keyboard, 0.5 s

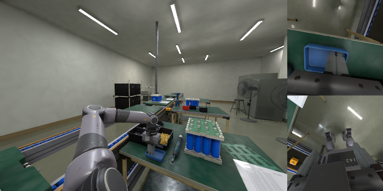R 263 48 11, 0 100 0, 30 0 -95, 94. L 43 391 512, -1 100 -2, -88 0 47, 5. Camera 407, 0 11 99, 100 0 0

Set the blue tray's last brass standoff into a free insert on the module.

L> d1 r15
